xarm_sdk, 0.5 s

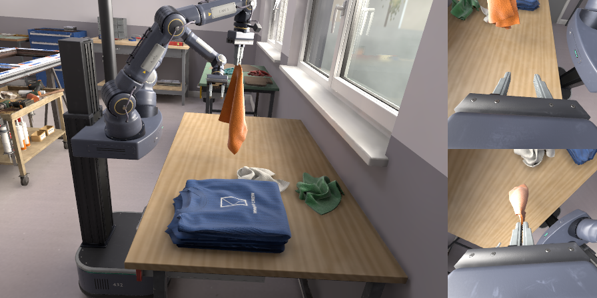R 509 -35 1227, -5 0 -100, -73 -68 4, 3. L 431 242 1007, -2 -75 -67, -100 2 0, 49. Base. Camera 425 -1348 1421, 4 91 -41, 100 -1 7
right.set_servo_cartesian([509.0, -34.5, 1227.1, 177.7, 2.0, -47.2])
right.set_gripper_position(22)
left.set_servo_cartesian([430.7, 241.9, 1007.4, 180.0, -48.2, -91.3])
left.set_gripper_position(381)
base.move(0.0, 0.0, 0.0)

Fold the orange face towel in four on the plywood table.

right.set_servo_cartesian([501.6, -43.3, 1226.3, 174.8, 1.8, -67.8])
right.set_gripper_position(0)
left.set_servo_cartesian([435.3, 225.9, 1002.6, 179.8, -51.9, -91.1])
base.move(0.0, 0.1, 0.0)
